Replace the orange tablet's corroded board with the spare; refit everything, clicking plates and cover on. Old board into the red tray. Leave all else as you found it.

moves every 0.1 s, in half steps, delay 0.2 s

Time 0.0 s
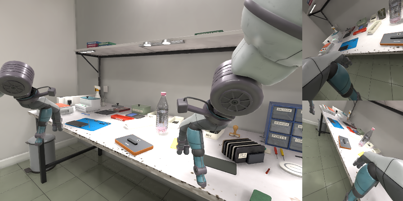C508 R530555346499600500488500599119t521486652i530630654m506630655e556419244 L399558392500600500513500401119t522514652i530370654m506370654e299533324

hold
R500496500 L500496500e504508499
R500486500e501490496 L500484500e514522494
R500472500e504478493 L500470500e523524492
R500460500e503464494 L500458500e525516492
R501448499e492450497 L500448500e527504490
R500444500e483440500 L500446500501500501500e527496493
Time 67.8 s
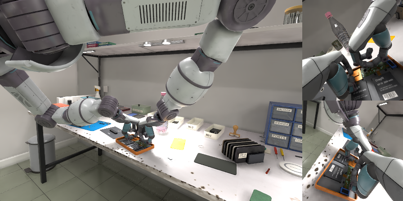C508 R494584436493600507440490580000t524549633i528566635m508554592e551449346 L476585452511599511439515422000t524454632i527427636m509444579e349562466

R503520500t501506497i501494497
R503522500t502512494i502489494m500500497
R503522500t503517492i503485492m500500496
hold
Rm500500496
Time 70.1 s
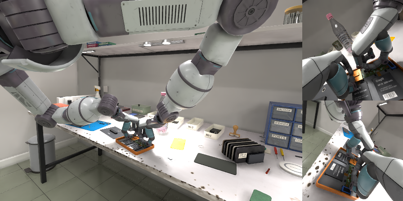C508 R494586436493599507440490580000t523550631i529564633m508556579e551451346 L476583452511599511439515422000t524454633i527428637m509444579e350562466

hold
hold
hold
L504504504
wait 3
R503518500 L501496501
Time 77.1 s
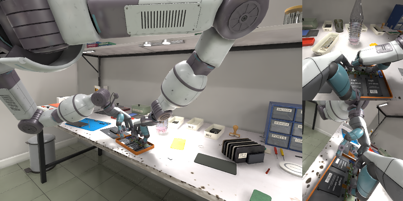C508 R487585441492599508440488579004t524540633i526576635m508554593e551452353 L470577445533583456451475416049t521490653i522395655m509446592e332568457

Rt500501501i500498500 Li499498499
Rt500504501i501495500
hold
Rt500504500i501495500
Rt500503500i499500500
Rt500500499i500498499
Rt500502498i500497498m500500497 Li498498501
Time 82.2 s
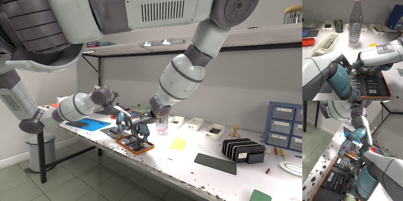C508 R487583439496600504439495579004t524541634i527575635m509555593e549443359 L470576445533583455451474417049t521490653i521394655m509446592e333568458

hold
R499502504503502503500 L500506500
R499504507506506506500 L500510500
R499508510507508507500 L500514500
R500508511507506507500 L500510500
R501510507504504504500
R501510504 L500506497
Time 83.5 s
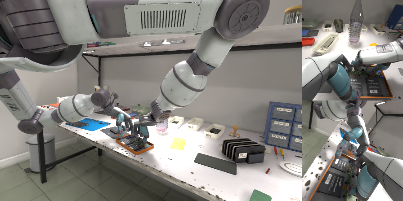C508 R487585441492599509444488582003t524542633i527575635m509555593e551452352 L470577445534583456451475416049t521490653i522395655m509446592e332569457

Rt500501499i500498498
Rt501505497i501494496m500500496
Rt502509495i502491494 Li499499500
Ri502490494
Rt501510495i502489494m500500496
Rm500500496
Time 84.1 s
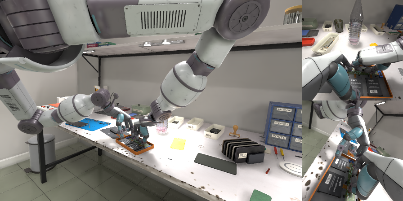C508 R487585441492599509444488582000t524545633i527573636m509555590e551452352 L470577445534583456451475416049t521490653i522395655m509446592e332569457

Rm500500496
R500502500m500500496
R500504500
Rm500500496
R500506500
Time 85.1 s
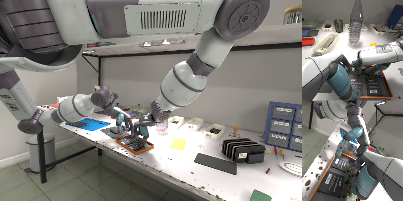C508 R487585441492599509444488582000t524545633i527573636m509555579e551452352 L470577445534583456451475416049t521490653i521394655m509446592e332569457

R501502499
R500500500
R500498500 Li499498500
R500496500
R500492500
R500490500
R501488501
hold
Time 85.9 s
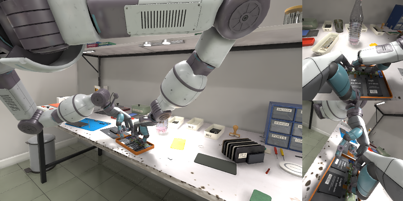C508 R487585441492599509444488582000t524545633i527573636m509556578e551451352 L470577445534583456451475416049t521490653i521395655m509446592e332569457

hold
hold
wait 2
R499490496 L500498500t501497497i500502497
R497482489 L500490500t502492491i501506492e504492510
R490482465494498500500 L499480501501502501500t502489483i502510486
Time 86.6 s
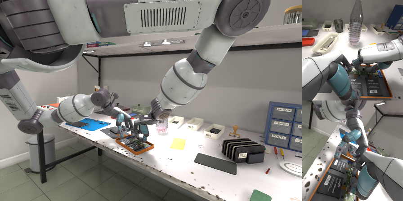C508 R487583441492599509444488582000t524545633i527573636m509556578e551450352 L470577445534583456451475416049t521490653i521394655m509446592e332569457

R482490436490494501500 L494478506507504504500t502490483i503510483
R477498418487494501500 L486486514516506510500t501492489i502509488
R477504415486494503500 L480492520525510514500t501492495i502509494
R483516438489494503500 L477498523531512517500t500490499i501510499
R490528467493496501500 L477500525533512518500t500492500i501511500
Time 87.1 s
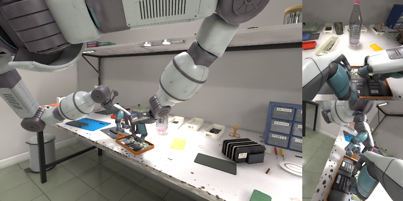C508 R484580429491600503442492581000t524545633i527573636m509556578e550443348 L468574447530586459450478416028t524476634i524408636m509446592e333566461

R496528487 L476502524533512518500i501510500
R500516497t501508496i501492496 L476502524533512518500t500495500i501505500
R500506500t501503499i501497499 L476502524531512517500t500494500i500503500e506468540
Rt500499500i500501500 L476500521530512516500t500503499
L480500517524510513500t500501498i501506498m500500498
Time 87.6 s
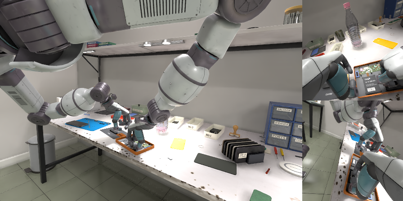C508 R481584420490599498440496580000t524545633i527573636m509556578e550444348 L461574454512598484444493418011t524465634i526422635m509446592e335559470

Rt500498500 L489502511516506510500t500501500i500501500m500500501
R500496500t500498500i499502500 L496502507508502506500t500497500
R501488501 Lt500496501
R507484507500500497500t500495500i499505500m500499504 Lt500499500i500501500
R514484514501498496500t500495500m500499507 Lt501496498i501504498m500500498
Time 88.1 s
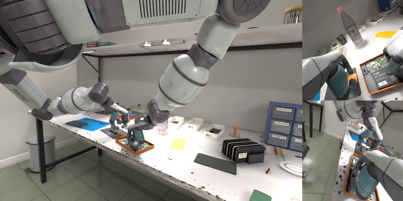C508 R481585420490599498440496580001t524543633i527574636m509556578e550444348 L457574458502600502438503421008t524464633i527425635m509446593e336554476

R524492524503496494500m500501508 Lt500499500i500499500m500499500
R533498530503496494500m500500508 Lt500498501i500498501
R537502534503496492500m500500507 Lm500500501
R535502535503496492500m500499506 Lt500499500
R527502527503496494500
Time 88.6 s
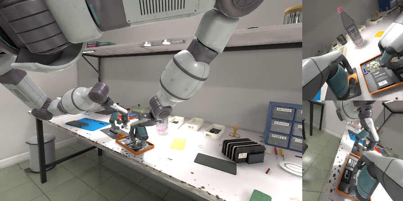C508 R486582425493600499438497578009t524538633i526579636m509556587e549440350 L456574458502600502438503421005t524460633i527425635m509445593e336554476

R520502517501498496500
R511500508
R504500504501500499500
hold
hold
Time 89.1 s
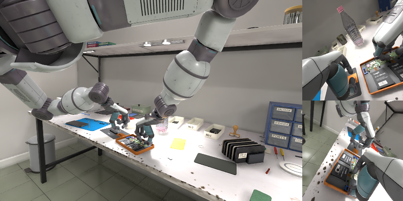C508 R493582431498600501436498577009t524538633i526579636m509554593e548439354 L456574458502600502438503421004t524459633i527424636m509446593e336554476

hold
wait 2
R497502506
R497506511
R496512516
R494514517
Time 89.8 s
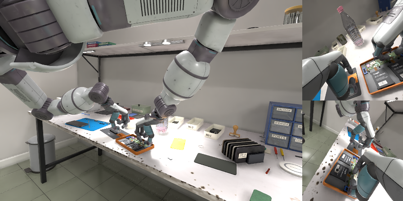C508 R492582432499600501436498577009t524538633i526579636m509554593e548439354 L456574458502600502438503421004t524459633i527424636m509446593e336554476

R497512514
R499512507
R500510503
R500508500
hold
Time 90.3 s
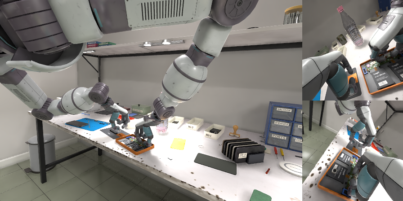C508 R492586435499600501436498577009t524538633i526579636m509554593e549442359 L456574458502600502438503421004t524459633i527424636m509446593e336554476

hold
hold
Rt500503500i500497500
R501500499t500505500i500496500
Ri500496500
Ri500496500
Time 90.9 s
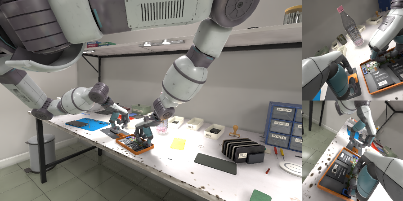C508 R492586435498600501436498577007t524539633i526577635m509554593e549443358 L456574458502600502438503421004t524459633i527424636m509446593e336554476

Rt501500499i501498499
Rt501502498i501497498m500500497
R499500499503500497500t501504497i501496497m500499496
R497498497506500494500i500496498
R497496497508500492500t500505498i500495498m500500496
R499496499508500492500m500500496e499494499
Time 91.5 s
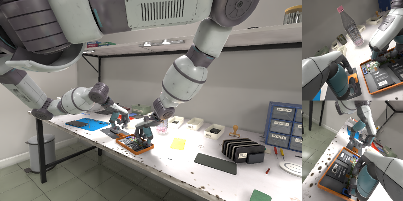C508 R492586435499600502436498577005t524540633i527576635m509554590e549443358 L456574458502600502438503421004t524459633i527424636m509446593e336554476

R497496500508500492500t501505498m500500496e500494497
R497498500508500492500m500500496
R499498499510500490500
R499498499510500490500m500500496
R499498499508500492500
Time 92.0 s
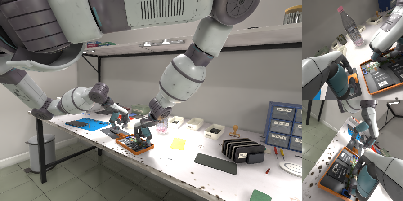C508 R492585435507599509436497577005t524540633i526576635m509554584e549442357 L456574458502600502438503421004t524459633i527424636m509446593e336554476

R500498500508500492500m500501497
R500498500508500492500
R500498500508500492500
R500498500508500492500
R500498500510500490500
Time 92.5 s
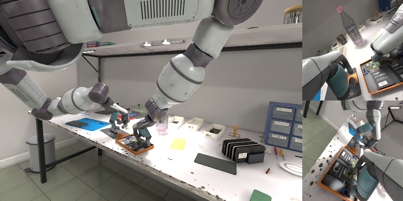C508 R492585435515597517435496576005t524540633i526576635m509555580e549443355 L456574458502600502438503421004t524459633i527424636m509446593e336554476

R501500501510500490500
R504500501508500492500
R504498501508500492500
R503498503508502492500
R503500503508502492500
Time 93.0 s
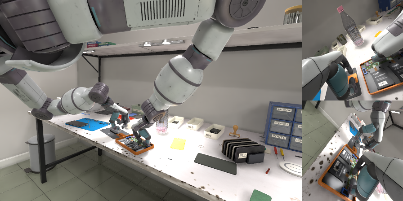C508 R492584436522594525435495576005t524540633i526576635m509555580e550445353 L456574458502600502438503421004t524459633i527424636m509446593e336554476

R503500503507500493500e500500508
R501500501504500496500e500496508
Re500500503
hold
hold
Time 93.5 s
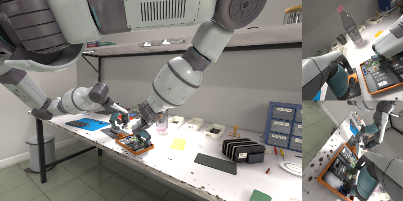C508 R493584437529591531435494576005t524540633i526576635m509555580e550446354 L456574458502600502438503421004t524459633i527424636m509446593e336554476

hold
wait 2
R500494500
R499488499
R497484497494498506500
R496486496489498511500
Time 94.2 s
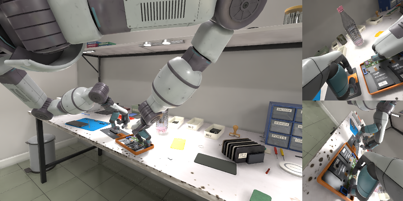C508 R493583437529591531435495576005t524540633i526576635m509555580e550446353 L456574458502600502438503421004t524459633i527424636m509446593e336554476

R494490494482500518500
R492494492476500524500
R490496490473500527500
R487498487473500527500
R483502486476500524500
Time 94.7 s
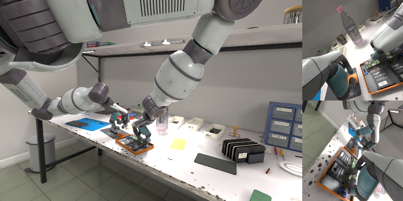C508 R492581435517596520435496576005t524540633i526576635m509555580e549440353 L456574458502600502438503421004t524459633i527424636m509446593e336554476

R479504482482500518500
R479510479489500511500
R479512479
R483514483 L506502492
R490512490 L513506484
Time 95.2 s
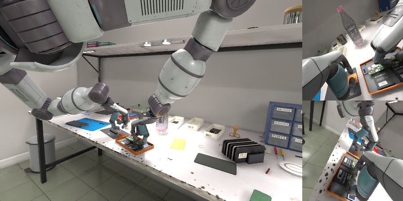C508 R486582430499600502436498577005t524540633i526576635m509555580e548438356 L456574458502600502438503421004t524459633i527424636m509446593e336554476

R497512497 L523510472
R499512499 L530512465500502500500
R501512499 L533512459e541512484
R501510499 L531514460e541512484
R501512499 L530516462e538512482
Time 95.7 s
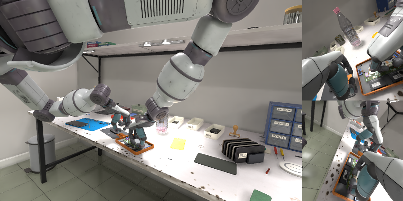C508 R484585427499600501436498577005t524540633i527576635m509555580e549441357 L461576453502600502438502422004t524459633i527424636m509446593e341556474

L528520466e531514480
R501510499 L521520479e520510486
L510520490
L503512497
hold
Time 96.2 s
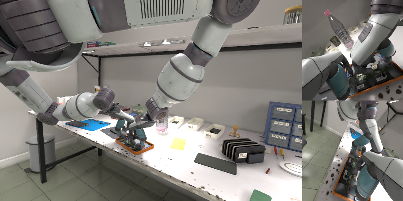C508 R484585427499600501436498577005t524539633i527575634m509555580e549442357 L468581444501600502438502422004t524459633i527424636m509446593e350559469

hold
hold
hold
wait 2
L503506506
L504510510500502500500
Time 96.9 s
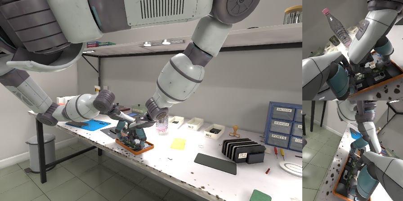C508 R484585427499600501436498577005t524539633i527575634m509555580e549442357 L468582444502600502438503422004t524459633i527424636m509446593e350560469

L506512511500504500500
L506512511
L503512508
L501510504
hold
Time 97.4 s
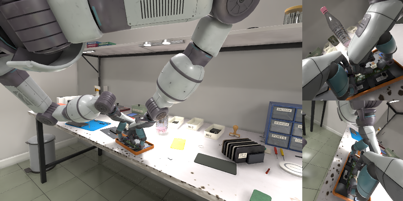C508 R484585427499600501436498577005t524539633i527575634m509555580e549442357 L469584446502600502436503423004t524459633i527424636m509446593e349559469

hold
Rt500505499m500501499
Lt500501501
hold
hold
L500504500
L500506500t499501501
L500508500
L501510501
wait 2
L501506501499500501500t500502502
L501504501497500503500
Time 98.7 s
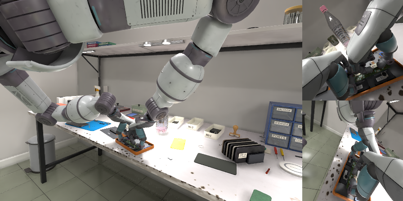C508 R484585427499600501436498577006t524539633i527575634m509556579e549442357 L469585446502600502436502423004t524459632i527424636m509446593e348560469

L501500501497500503500
L501498501497500503500t500502502
L501498501t500502502
hold
hold
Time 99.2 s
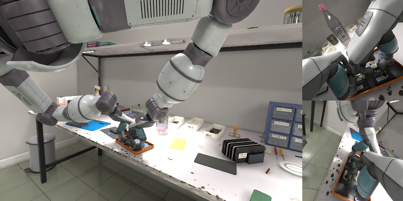C508 R484585427499600501436498577006t524539633i527575634m509556579e549442357 L469585446500600500436500423004t524460634i527424636m509446593e349560469

Lt500496500i500504500
Lt500494499i500505500
Li500505500
Lt500498498i500502499
Lt501494496i501506496m500500497
Lt502491495i502509495m500501496
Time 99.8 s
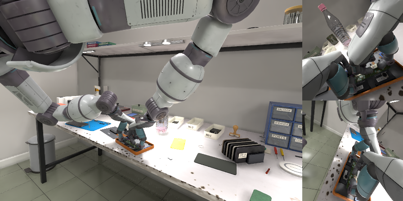C508 R484585427499600501436498577006t524539633i527575634m509556579e549442357 L469585446500600499436499423002t524459635i527426636m509446593e349559469

Lt502489495i502510495
L500504500m500500496
Lm500500496
L500506500m500500496
Lm500500496
L501504501
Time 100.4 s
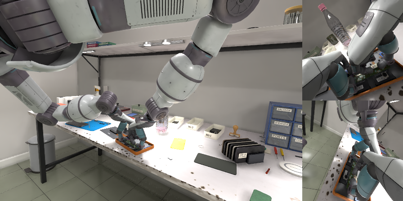C508 R484585427499600501436498577006t524539633i527575634m509556579e549442357 L469585446500600499436499423002t524459634i527426636m509446586e349560469

L501500501m500500496
L501498501
L500494500m500499497
L500492500e506492508
L503490500e506492508
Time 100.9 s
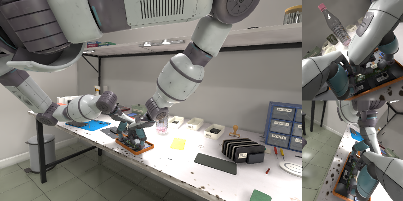C508 R484585427499600501436498577006t524539633i527575634m509556579e549442357 L469585446500600499436499423002t524459634i527426636m509446581e349560469

L501488501t501489494m500499498
hold
hold
hold
hold
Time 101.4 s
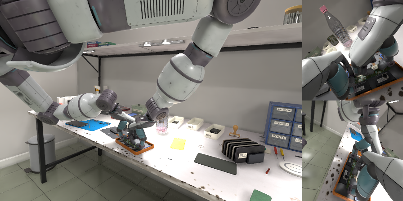C508 R484585427499600502436498577006t524539633i527575634m509556579e549442356 L469583446500600499436499423001t524457634i527427636m509445578e350558470

hold
Lt501493497i501506497
L501502501t501496498i501504498
hold
hold
Lt500496498
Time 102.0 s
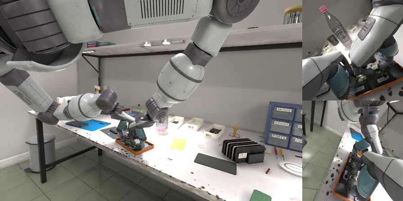C508 R484585427499600501436498577006t524539633i527575634m509556579e549442357 L469583446500600499436499423001t524457634i527427636m509444578e350558470

hold
hold
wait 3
Rt499506498i501495499 L501492501
R501508499 L500484500t500497498i500503498m500500501
R501506499 L494478506m500500502
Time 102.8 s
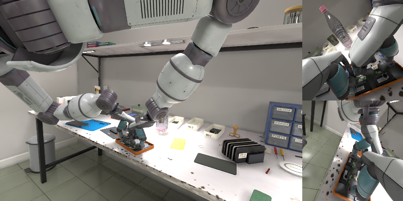C508 R484585427499600501436498577006t524539633i527575634m509556579e549442357 L469583446500600499436499423001t524457634i527427636m509444578e350558470

R501504499 L486480511
R501502499 L465484527t500497499i500502499m500500502
L445492541m500500502e436484524
R500498500 L425494555e411478530
R500490500 L414494564m500501502e394472530
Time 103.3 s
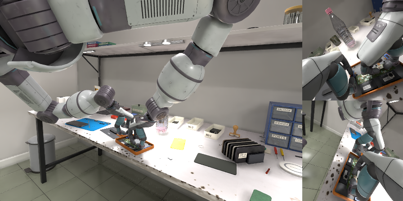C508 R484585427499600501436498577006t524540633i527575635m509556579e549441356 L464578450500600499436499423001t524458634i527428635m509445581e347557472

R500478500 L407494568500500500500e384468523
R500464500 L408492569t501498499e383462518
R499444501 L407492568t501497499e381458514
R496430510 L407492568501498499500e381452511
R489440537500496500500t502506497 L408492569e381446506
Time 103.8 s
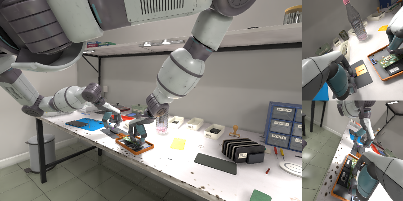C508 R484579427499600502436498577005t522540633i527575636m509556579e548437355 L441576467500600500436500423001t524458634i527427635m509446583e320550479

R479462564499494501500 L408494569t500497498i500503498m500499499e384442500
R475484582497492500500 L408494569t500498499i500502499e385436493
R473496586499492499500 L408496569m500499500e387432489
R472500588500492500500 L408492569500498500500m500500501e391426484
R472500585501494501500 L407492568501498499500e395422480
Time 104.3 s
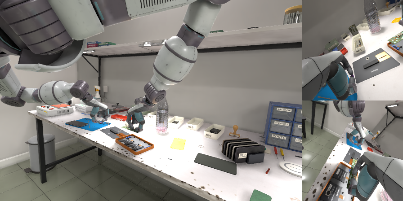C508 R480568441499600501433499574005t523540633i527576636m509556579e543425365 L417573484501600501437501423001t524458634i527428635m509445582e289535479

R472498585501494501500 L407490568t500497499m500501501e400418476
R473500583503492500500 L408494566e408420473
R472500585503492500500 L418494562i501503499e422424473
R473500586501494501500 L429494554
R473498586501494501500 L449494537
